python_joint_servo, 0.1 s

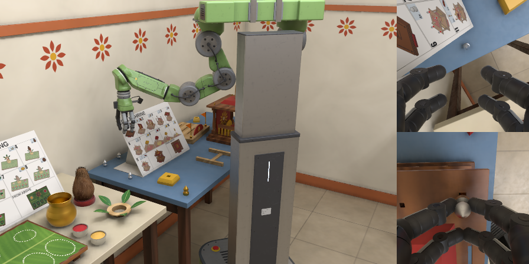R joints 8 9 67 28 133 130 -98, 579 -263 260, 0 0 -100, -73 -69 0, 9, tips 19 -12 146, 18 13 146, -18 6 143, -18 -5 143. L joints 75 -25 77 61 61 -149 0, 181 563 256, 0 0 -100, -97 -24 0, 37, tips 19 27 147, 18 -26 147, -18 -26 147, -18 26 147. Torso joints 783. Base. Camera -1645 737 895, 90 -26 -34, -28 -96 0
right.servo_j([0.132, 0.151, 1.166, 0.490, 2.317, 2.272, -1.710])
right.gripper.move(0.009)
right.move_thumb(0.019, -0.012, 0.146)
right.move_index(0.018, 0.013, 0.146)
right.move_middle(-0.018, 0.006, 0.143)
right.move_ring(-0.018, -0.005, 0.143)
left.servo_j([1.306, -0.436, 1.340, 1.071, 1.064, -2.599, 0.001])
left.gripper.move(0.037)
left.move_thumb(0.019, 0.027, 0.147)
left.move_index(0.018, -0.026, 0.147)
left.move_middle(-0.018, -0.026, 0.147)
left.move_ring(-0.018, 0.026, 0.147)
torso.move(0.783)
base.move(0.000, 0.000, 0.000)

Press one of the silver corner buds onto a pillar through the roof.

right.servo_j([0.129, 0.137, 1.154, 0.512, 2.325, 2.243, -1.691])
right.gripper.move(0.000)
right.move_thumb(0.019, 0.001, 0.140)
right.move_index(0.017, -0.006, 0.137)
right.move_middle(-0.018, -0.005, 0.138)
right.move_ring(-0.018, 0.005, 0.138)
left.move_thumb(0.019, 0.026, 0.147)
left.move_index(0.018, -0.027, 0.147)
left.move_ring(-0.018, 0.025, 0.147)
